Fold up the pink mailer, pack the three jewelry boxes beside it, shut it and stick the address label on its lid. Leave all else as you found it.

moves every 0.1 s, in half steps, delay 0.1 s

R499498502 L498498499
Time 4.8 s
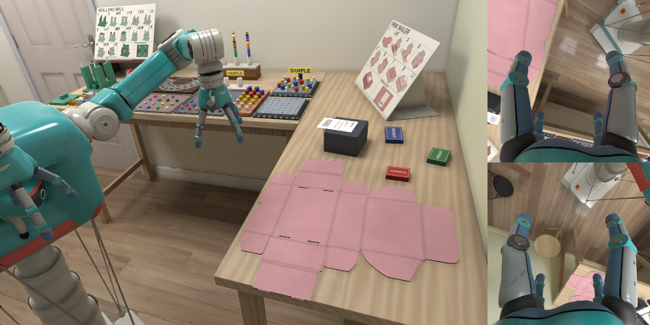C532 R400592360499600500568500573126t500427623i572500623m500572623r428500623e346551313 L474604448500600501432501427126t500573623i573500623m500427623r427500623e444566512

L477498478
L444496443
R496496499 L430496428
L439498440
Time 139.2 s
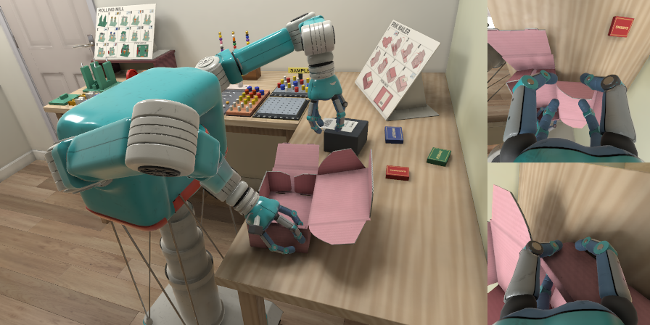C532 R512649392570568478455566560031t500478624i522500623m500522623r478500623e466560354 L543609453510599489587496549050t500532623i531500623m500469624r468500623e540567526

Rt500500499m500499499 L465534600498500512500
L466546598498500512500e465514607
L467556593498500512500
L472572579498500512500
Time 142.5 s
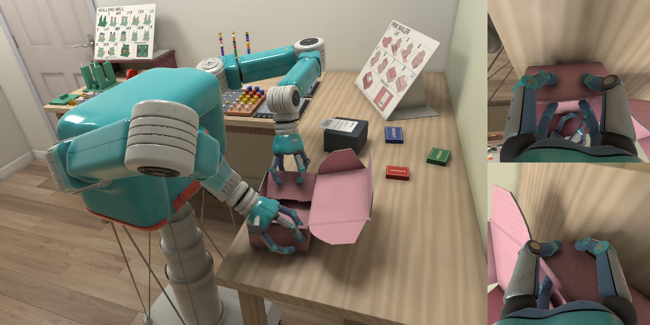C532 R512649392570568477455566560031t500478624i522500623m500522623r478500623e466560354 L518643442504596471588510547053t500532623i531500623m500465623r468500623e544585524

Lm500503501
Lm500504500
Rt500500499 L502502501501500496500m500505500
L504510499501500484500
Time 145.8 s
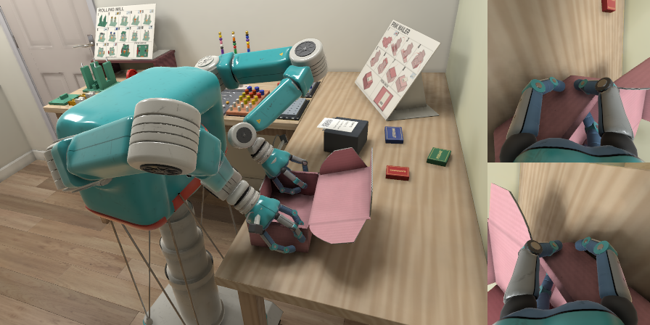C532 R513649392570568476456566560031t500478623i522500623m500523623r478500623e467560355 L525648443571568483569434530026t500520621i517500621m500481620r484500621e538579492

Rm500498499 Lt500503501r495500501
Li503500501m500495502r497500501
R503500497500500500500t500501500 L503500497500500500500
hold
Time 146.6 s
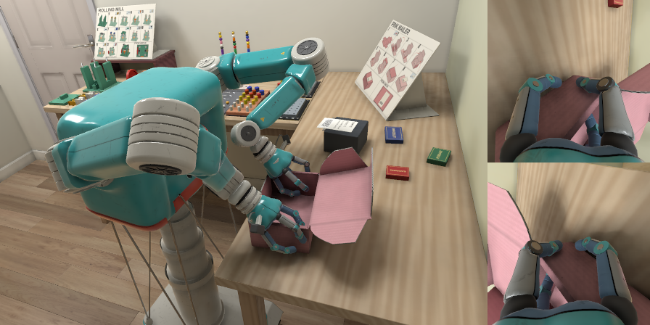C532 R513649391568569477454565560031t500478623i522500623m500523623r478500623e466559355 L525649442568571483573437528035t500524623i523500623m500475623r477500623e539579494

R500498500510508495500t500492500i507500500m500505500r493500500 L498506499t500493499i492500498m500506498r508500498
R500494500531522493500t500481499i516500500m500516499r484500500 L498516499t500487495i482500493m500516494r517500493
R500492500540528491500t500474499i523500500m500527499r477500500 L498522501t500481491i474500486m500525487r526500486
R501490502530520492500t500482500m500522499 L499522502t500485493i481500490m500520490r518500490
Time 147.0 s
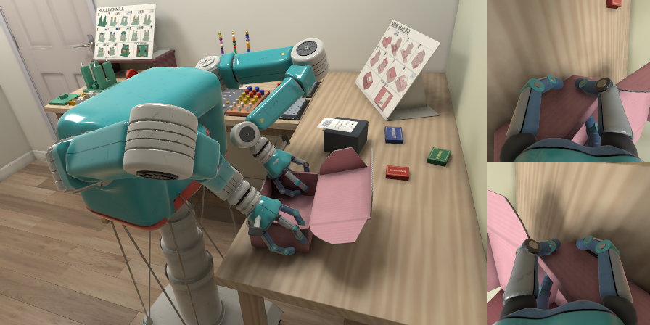C532 R513649391568570479460560570042t500471623i527500623m500527623r473500623e465561351 L526649442569571483572437529028t500520622i517500621m500478622r483500621e538579493

R497480503516512503500t500492500m500512500 L499520502t500489496i494500498m500511495r507500498
R490460505509506517500m500503501r489500500 Lt500493498i499500500m500506498r502500500
R483446507508502530500m500499501r490500500 Lt500495498i502500501m500503499r499500501
R481442509510502535500r495500500 Lt500497499i504500502m500501500r497500502
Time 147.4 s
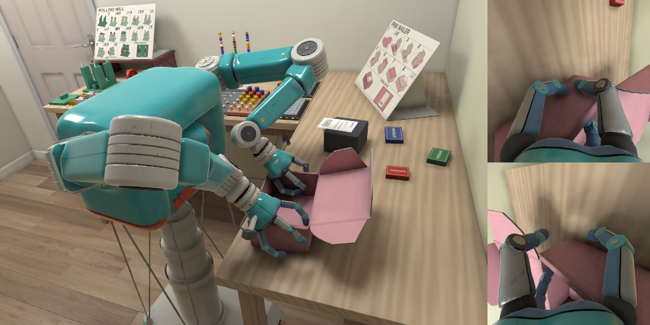C532 R511645391564575483466547582079t500454623i545500623m500547623r457500623e460559347 L525649442567572483573438529024t500519622i511500619m500481621r489500619e539580494

R481444507512502537500m500499500r499500500 Lt500498499i505500502m500499500r496500502
R484444505512500537500r502500500 Li505500502r496500502
R492452500520508529500 Lt500500499i505500502m500498501r494500502
R510470486536530511500e466500469 Lt500501500i504500502m500497501
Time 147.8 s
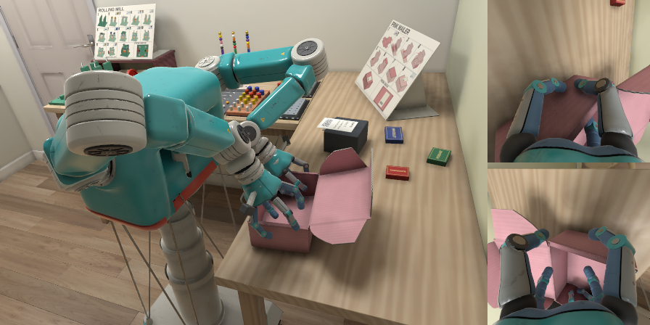C532 R507634393542590489457531585078t500454623i546500623m500546623r452500623e451545348 L525649442567572483574438528027t500520623i515500621m500480621r486500621e539580494

R525486474548548500500e466520454 Li504500501r495500501
R528494469552554499500e467532450 Lr497500501
R530492470554554502500e468536455 Lm500497501
R531492468553552506500e471536460 Lt500498500i499500500m500500501r501500500
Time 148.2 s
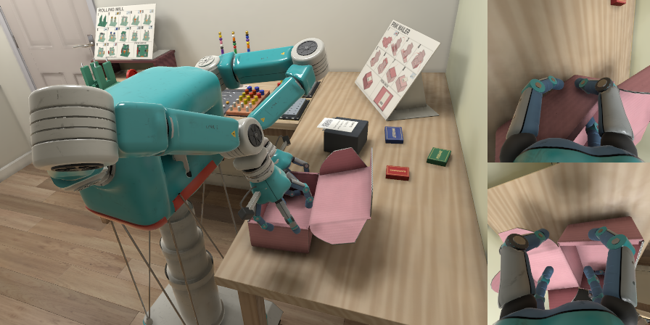C532 R511630389537593507484499599078t500454623i546500623m500546623r454500623e444548340 L525650442567573483574439528029t500521623i520500622m500479622r481500622e539580494

R530492470554550508500 Lt500497499i496500499m500502499r503500499
R530492470553550512500 Lt500496499m500503499r504500499
R530492470554550516500 Lt500498499i498500499m500502499r502500499
R530492470552548520500 Lt500499500i501500500m500500501r499500500
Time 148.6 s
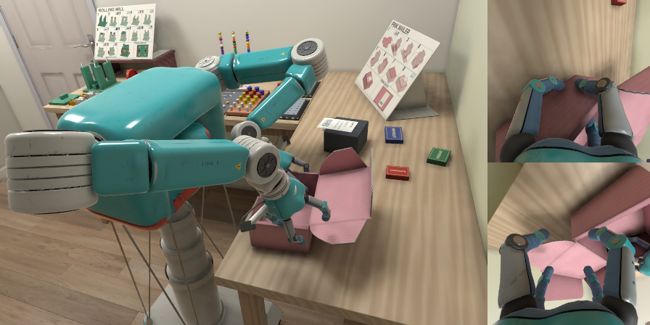C532 R518628382539587531528457586078t500454623i546500623m500546623r454500623e438559330 L525650442566573483574439528029t500521623i517500622m500479622r483500622e539580494

R528492469554546523500 Li502500501m500499501
R530492470553544527500 Li503500501r497500501
R527494473545536524500e505530491 Lt500499500m500499500
R520494481529522515500e506520495 Lt500500499i502500501r498500501
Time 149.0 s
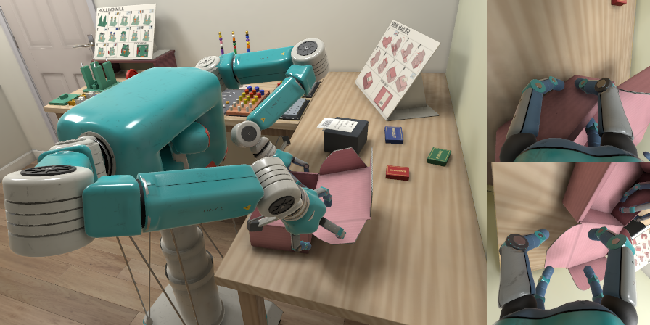C532 R523626377538579548558439554078t500454623i546500623m500546623r454500623e437566327 L525650442567573483574439528030t500521623i518500622m500478623r481500622e539580494

R512494489515512507500e505514497 Lt500501500m500498500
R506498495e504508499
R502498499500500500500e502500501 Lt500499500m500499500
Lt500497499i498500499m500502499r502500499
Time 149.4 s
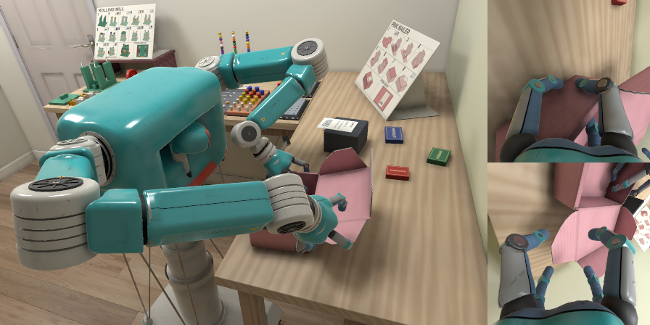C532 R527625374538574555568437538078t500454623i546500623m500546623r454500623e438569327 L525650442566573483574439528032t500522623i520500623m500477623r480500623e539580494

hold
R504510499t500508500i492500500m500493500r508500500 Lt500498500
R514532494498502499500t500512500i488500500m500488500r512500500
R519544491498504499500t500512500i488500500m500488500r512500500
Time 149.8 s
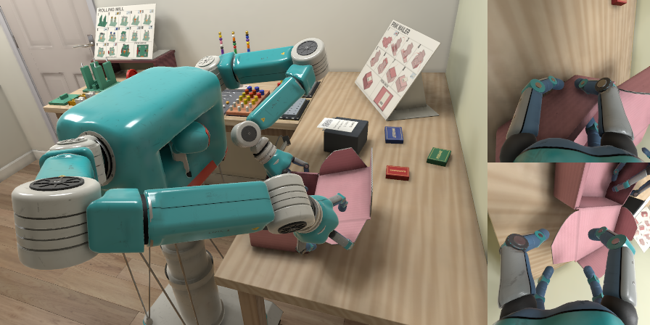C532 R527626374538574555568437538076t500455623i545500623m500545623r455500623e438569327 L525650442566573483574439528030t500521622i519500622m500477622r481500622e539580494

R517540493t500503499i496500499m500495499r505500499 Lm500501500r499500500
R515526507t500511498i484500496m500484496r516500496 Lt500500499i501500500m500500501
R520510531t500502500i497500500m500497500r503500500 Lr498500501
R520500544489504503500t500511498i485500496m500485496r515500496e535468530 Li502500501m500499500
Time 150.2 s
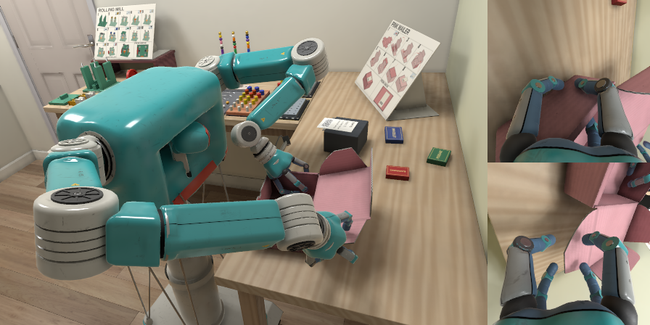C532 R531635373539575554568437537053t500466622i533500622m500533623r467500622e442574327 L525650442566573483574439528030t500521623i519500622m500477622r481500622e539580494

R512496535465512510500t500498502i504500502m500504502r496500502e544418555 Lt500499500i501500500m500501499r500500501
R506490521445516515500t500498501m500504501e550386584 Lt500496499i496500498m500504498r504500498
R503492518438520517500i507500503r495500502e555386607 Lt500495499i494500498m500506498r506500498
R504492516438520519500t500498500i507500502e556402624
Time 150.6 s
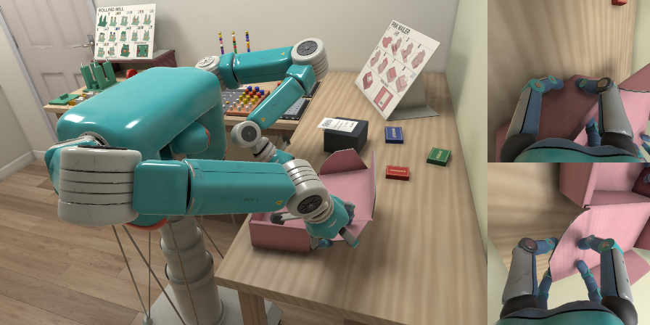C532 R534634380536589528576454546046t500470623i528500622m500529623r467500623e454554344 L525650442566573484574439528030t500521623i518500621m500478622r482500622e539580494

R503490511436520518500i506500502 Lt500496499i498500500m500503499r502500499
R503484511436520518500i505500502r503500500 Lt500498499i502500501m500501500r499500500
R500478515436522518500i504500502e548476623 Li504500501m500499500r497500501
R498478514448518513500r504500499e538494595 Lt500499499i504500501r496500501
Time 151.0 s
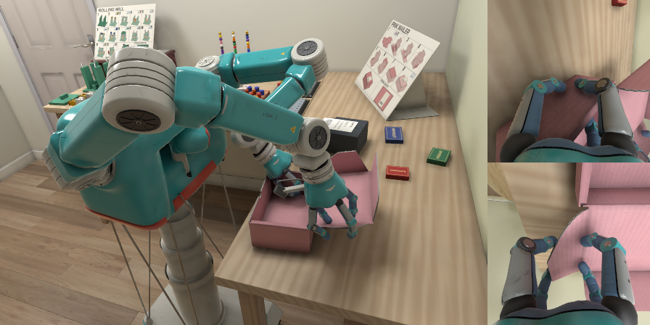C532 R534632381526596487586483549049t500469623i532500623m500531623r465500624e462543365 L525650442566573484574439528028t500521623i515500621m500479622r485500621e539580494

R498486508471508506500 Lt500499500i503500501m500499500r496500501
Ri499500500r504500499 Li503500501m500499501r497500501
Ri497500499 Lt500498500i499500500m500501500r500500501
R502500501 Lr501500500
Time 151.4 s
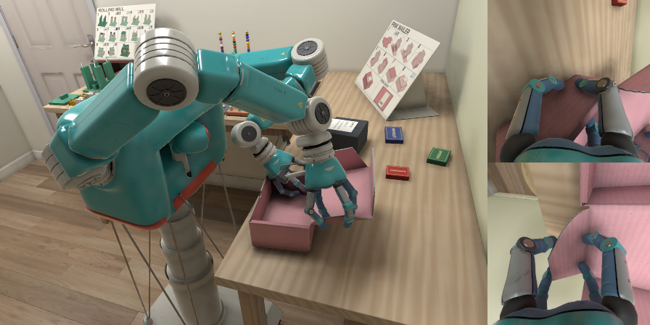C532 R533629383519591462590500544049t500469623i535500624m500531623r468500623e467542377 L525650442566573484574439528030t500522623i519500622m500478622r481500622e539580494

R503492511502500501500i496500499 Li499500500m500501500r501500500
R503478532504498501500 Lt500499499i501500500m500499500r499500500
R506470550511494497500
R513476559528490492500 Li502500500
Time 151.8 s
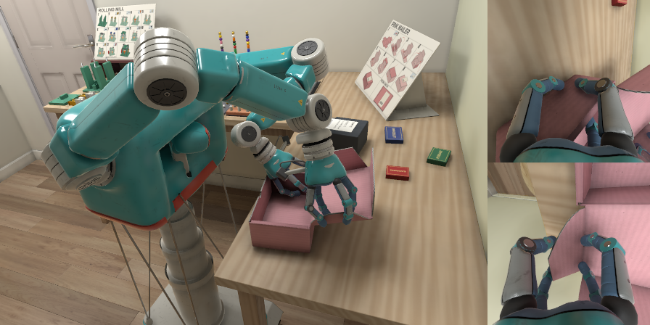C532 R533627385518591463590499544050t500468623i532500623m500531623r468500623e467542378 L525650442566573484574439528030t500521623i518500622m500478622r481500622e539580494

R521490555543488490500 Lt500499500m500499500r499500500
R527508548551486491500r501500500e499530441 Lt500497499i498500499m500502499r502500499
R530526538552486499500e512556441 Lt500495498i495500498m500505498r505500498
R530544524545490518500
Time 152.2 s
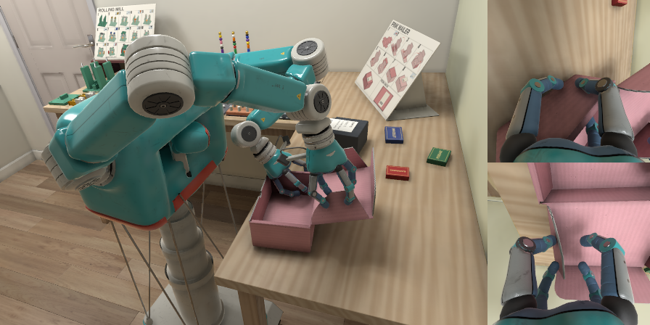C532 R537625398526596492585481548051t500467623i531500623m500531623r469500623e466544370 L525650443566573484574439528031t500522623i520500622m500478622r480500622e539580494

R531556507536496534500t500502500r499500500
R532558499524500539500 Lt500496499m500503499
R525558495516500536500t500502500 Li500500501m500502499r499500500
R516562496510500530500 Lt500497499i502500501m500501500r499500501
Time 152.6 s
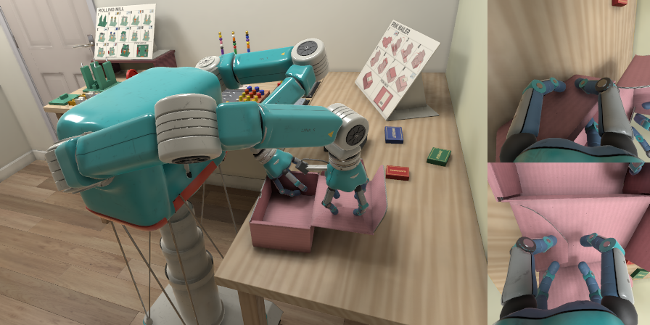C532 R544637401503598520588487546050t500468623i531500623m500531623r469500623e477570368 L525650443566573484574439528029t500521623i515500620m500479621r485500621e539580494

R507560498506500521500 Lt500498499i503500501m500500501r497500501
R499542502501500511500 Li503500501m500499500
R493524502 Lt500499500i503500501m500499500r497500501
Rt500494502 Lm500499500
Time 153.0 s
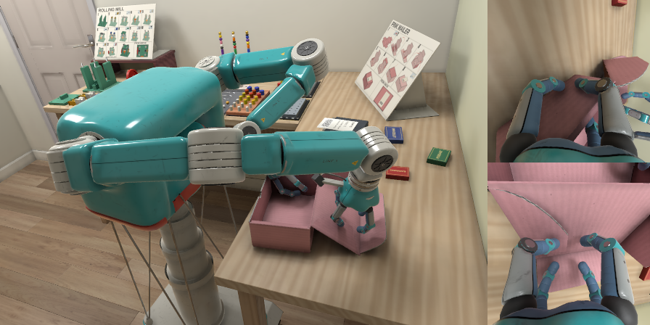C532 R545645401491596525589497546044t500474621i531500623m500531623r468500623e481579373 L525650442567573484574439528030t500522623i518500621m500478622r482500622e539580494

R496518505t500492503 Li501500500r499500500
Rt500490504 Lt500498499m500501500
Rt500488504
Rt500487505 L502498501500500500500
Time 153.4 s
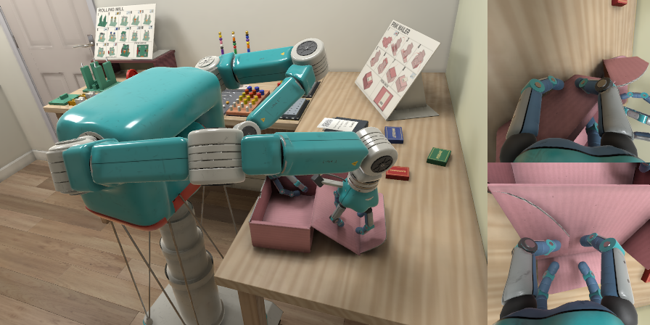C532 R545646401490597524589497546043t500475620i531500623m500531623r468500623e481579373 L525650442566573484574439528030t500522623i519500622m500478622r481500622e539580494

Rt500485505
Rt500485505 L503500497
Rt500485505 Lt500499500
Rt500485504 L501500498
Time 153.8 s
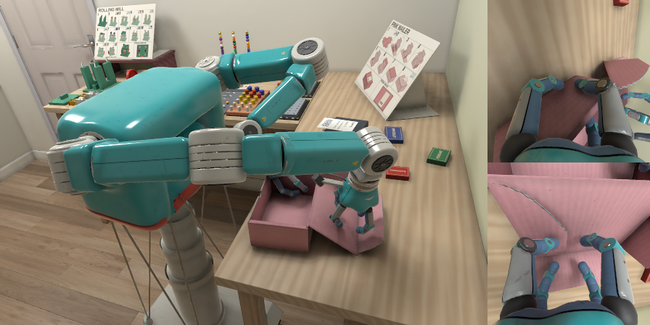C532 R545646401490596524589498546047t500471622i531500623m500531623r468500623e481579373 L525650443565574484575440528029t500520622i519500622m500478622r481500622e539579495

hold
Rt500487503 L500498500500500500500
hold
hold
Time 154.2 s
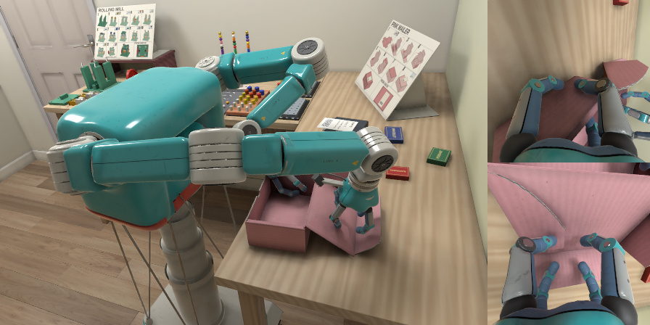C532 R545646401490596524589498546051t500467623i531500623m500531623r468500623e481579373 L525649443565574484575440528029t500520622i519500622m500477622r481500622e539579495

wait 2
L500498500500500500500
Rt500490502
hold
Rt500492502
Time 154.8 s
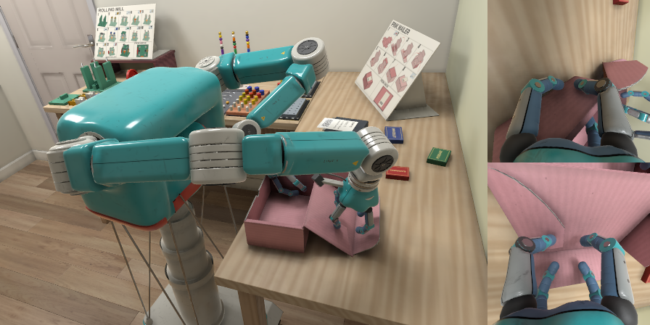C532 R545646401490596524589498546052t500466624i531500623m500531623r468500623e481579373 L525649443565574483575440527029t500520622i519500622m500477622r481500622e539579495

R496506501497500495500t500493502 Lt500501501m500501500
R496474501495500484500 Lt500505501i505500501m500497500r495500501
R496448501494500477500t500495502 Lt500511501i512500502m500491501r488500502
R494456500496500484500t500499500 Lt500513500i515500501m500489500r485500501
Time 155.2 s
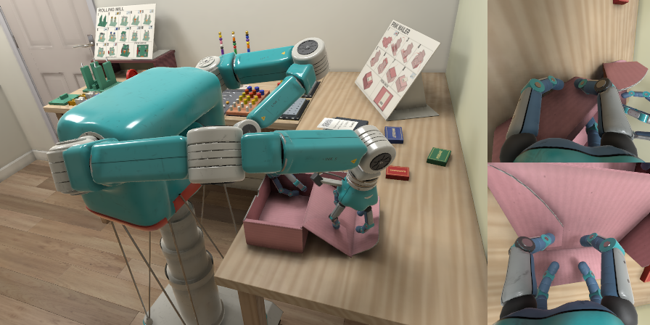C532 R545644401494597523589495546056t500462625i531500623m500531623r468500623e480576370 L525649443565574483575440527031t500521623i520500622m500477623r480500622e539579495

R496484501t500501500 Lt500510500m500489501
R500498500t500503499 Li507500500m500493500r493500500
Rt500504499
Rt500505499 Lm500494501
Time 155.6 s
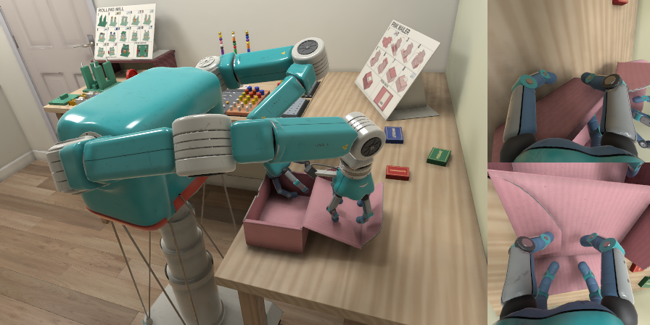C532 R545639401500598521588490546055t500463625i531500623m500531623r468500623e477570367 L525649443565574483575440528052t500534623i534500623m500469622r466500623e539579495

Rt500504499 Lm500493501
Rt500504499 Lm500493501
Rt500503499 Lm500492501
Lm500491501
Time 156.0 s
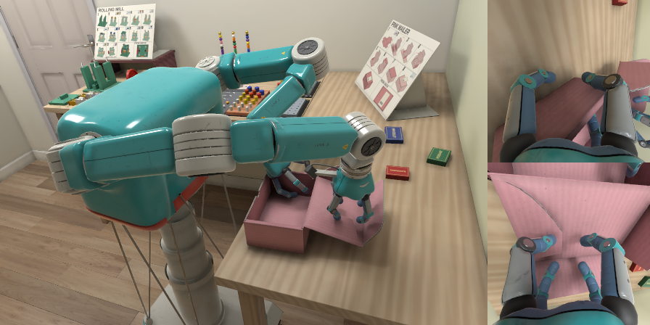C532 R545639401500598521588490546051t500467624i531500623m500531623r468500623e477570367 L525649443566574484575440528052t500534623i534500623m500469622r466500623e539579495

Rt500502499
R498498501499500498500 Lm500490502
R491480503495500482500
R480456504490502464500e454416465 Lm500489502
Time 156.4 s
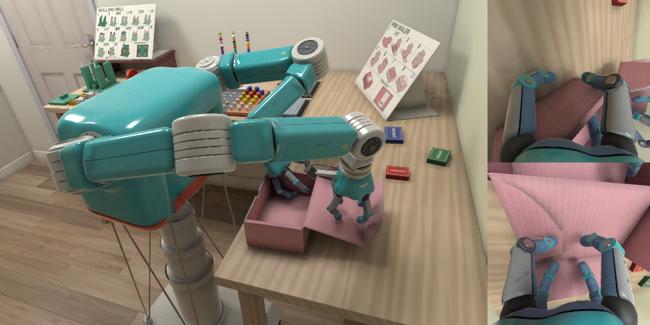C532 R545639401501598521588490546048t500470623i531500623m500531623r468500623e477570367 L525649443566574484575440528053t500534623i534500623m500468622r466500623e539579495

R471440506486502456500t500499501 L498500499498498501500
R468432501478502468500 L500502500482482503500m500488502
R471424491470506482500t500498501 L502504499467466507500
R477418480475506492500 L504502501469468507500m500488502
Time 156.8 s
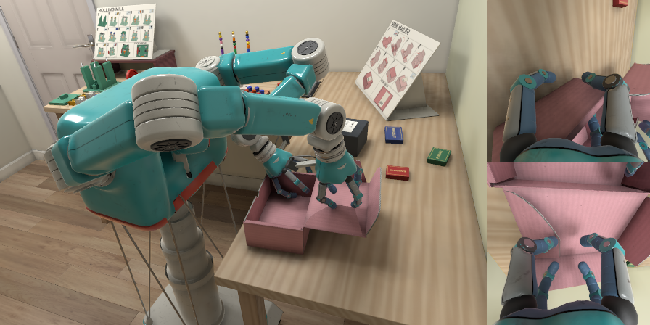C532 R540627401527596510583472548049t500469623i531500623m500531623r468500623e466551362 L525649443566573483573442535054t500534623i534500623m500467623r466500623e539580495

R475420473490502499500e460454494 L500496500480480504500
R446442471510490509500e449476455 L491478501495490511500
R413468476524478518500e440498421 L484456504505498525500m500494501
R393494480531474522500e436518407 L482442505509500532500m500503499
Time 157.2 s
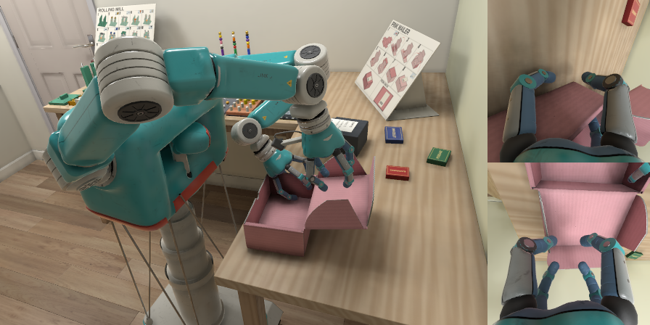C532 R533612396528596502583475550050t500468623i531500623m500531623r468500623e457540360 L525648443564575483570453554063t500534623i534500623m500458624r466500623e540583498

R391512481531474520500e438532410 L480442504510500536500m500508499
R396534483532472518500e444546416 L482444505510500536500
R409548485532474518500e453554427 L484444505508500536500m500505499
R442534491521484513500 L489462503506500523500
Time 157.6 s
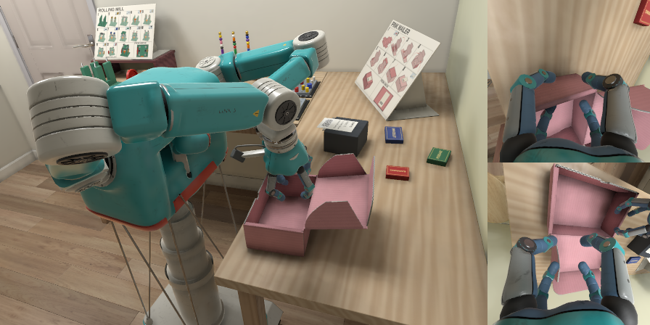C532 R508616392509594532574473561050t500468623i531500623m500531623r468500623e441549337 L520635444539591489581471551058t500534623i534500623m500463624r466500623e541574508

R478512497 L495484503503500509500
R498498501502498501500 Lm500501500
R499498502
hold
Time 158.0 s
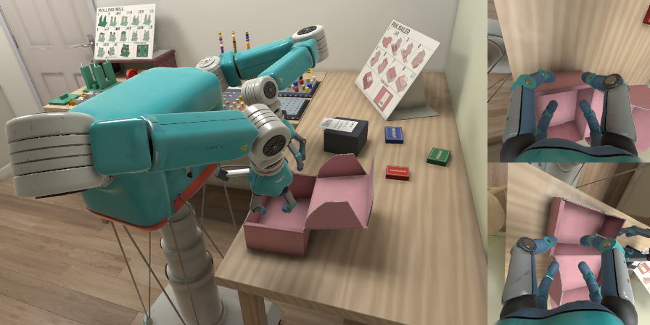C532 R503619391503592539572471563050t500468623i531500623m500531623r468500623e440552335 L519632445532594491583476551056t500534623i534500623m500465623r466500623e541573509

hold
hold
L498498501
R498496501 L495498503
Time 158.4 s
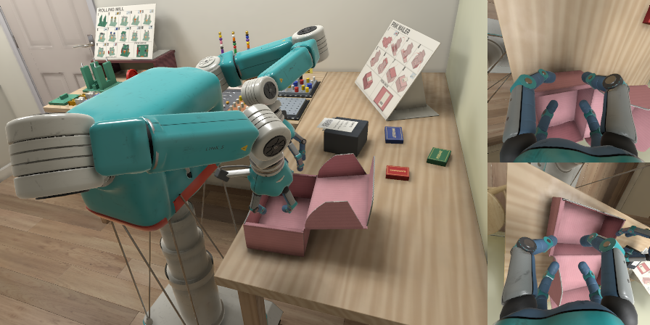C532 R503619391503592539572471563050t500468623i531500623m500531623r468500623e440552335 L519632445532594491583476551056t500534623i534500623m500465623r466500623e541573509

hold
L498496501
hold
hold
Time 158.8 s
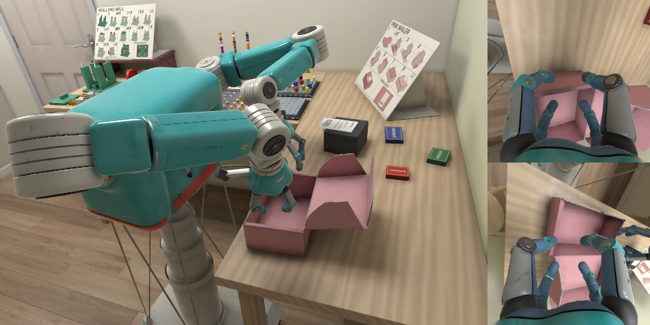C532 R503619391503592539572471563050t500468623i531500623m500531623r468500623e440551335 L518632445532594491583476551056t500534623i534500623m500465623r466500623e541573509

R490520499502498501500t500494500i507500500m500507500r493500500 L522486544492474506500t500507500i507500500m500494500r493500500
R484540497503496503500t500485500i515500500m500515500r485500500 L546478587485448514500t500515500i515500500m500485500r485500500
R489530501503498503500t500481500i520500500m500519500r481500500 L558480605485438516500t500522500i523500500m500477500r477500500
Ri515500500m500515500 L558488605486436517500t500526500i526500500m500473500r473500500
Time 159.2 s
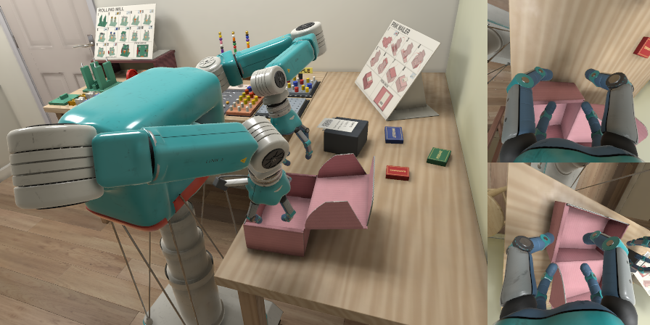C532 R501624391501592540572471563067t500459624i540500624m500540623r460500623e440554334 L525629457528596492569486571073t500544623i543500623m500457624r457500623e542573522

L558492604486436517500t500518500
L558492604489436515500t500510499i511500499m500489499e454494630
L560492606491436516500
L560492604493436517500
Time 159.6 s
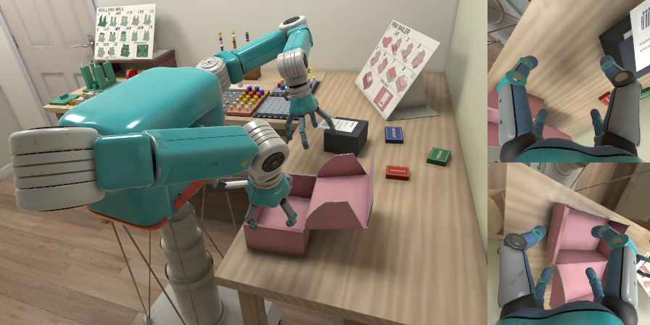C532 R501625391501591541572471563089t500449623i551500623m500551623r449500623e440555334 L538628479519598494529500596117t500565623i565500623m500435623r434500623e535573551

L560492604493434515500
L560492604496434513500
L560492604498434514500
L558492604498436514500
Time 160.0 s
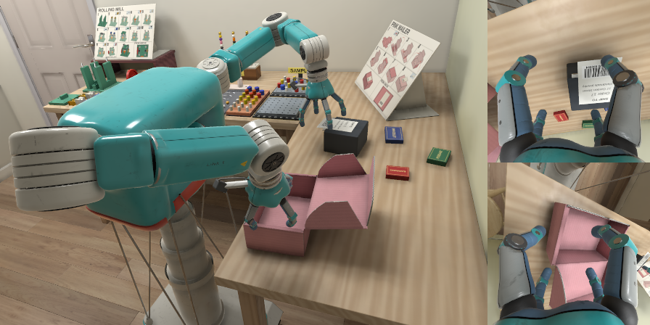C532 R501625391501591541572471563089t500448623i551500623m500551623r449500623e440555334 L551627502510599497480505598118t500566623i566500623m500434623r434500623e522572571

L560492604500436513500
L559494602502438513500
L546494581501456509500
L532494558501476502500
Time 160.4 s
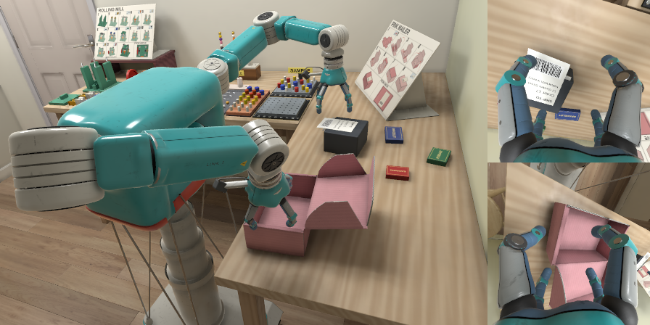C532 R501625391501591541572471563089t500448623i551500623m500551623r449500623e440555334 L563626524501600499438501578119t500566623i566500623m500434623r434500623e514571578

L515496532
hold
L500498500
hold
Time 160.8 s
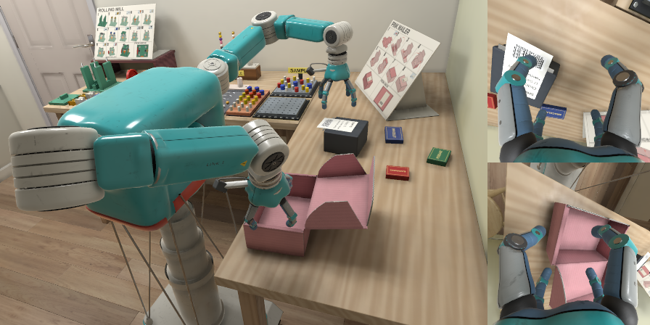C532 R501625391501591540572471563089t500448623i551500623m500551623r449500623e440555334 L566626530500600500433501574119t500566623i566500623m500434623r434500623e513571579

L500496500500500500500
hold
B501500496
L498498499 B505500483
